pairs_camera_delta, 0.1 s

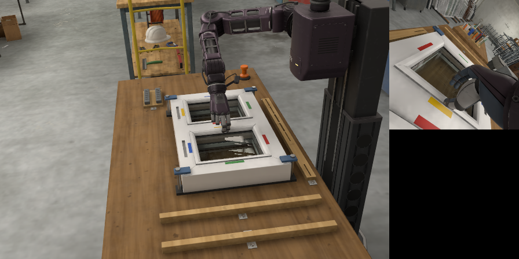R 102 -11 1433, 5 85 52, 12 51 -85, 30, tips 12 18 105, 20 61 105, 5 61 105, -8 34 55, -18 33 50. Base. Camera 1675, -5 -85 -52

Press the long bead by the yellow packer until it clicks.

position x=+0 y=+11 z=+1 rotation rx=+0.0 ry=+0.0 rz=+0.0 thumb thumb_x=+0 thumb_y=+0 thumb_z=+0 index index_x=+0 index_y=+1 index_z=+0 middle middle_x=+0 middle_y=+0 middle_z=+0 ring ring_x=+0 ring_y=+0 ring_z=-1 little little_x=+0 little_y=+0 little_z=+0 | base forward=+0 left=+0 turn_left=+0.0
